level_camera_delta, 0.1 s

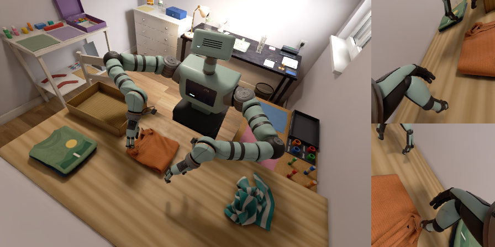R -152 681 462, 0 100 0, -20 0 -98, 40, tips 12 13 104, 18 65 105, 3 66 105. L 46 702 317, 0 100 0, 90 0 43, 57, tips 13 -5 104, 18 -74 105, 3 -74 105. Base. Camera 794, 9 75 66, 99 -12 0

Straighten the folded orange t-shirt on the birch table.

R500501500500500500501t500499500i500501500m500500500 L494501505500499500501t500500500i500500500m500500500 B500500500
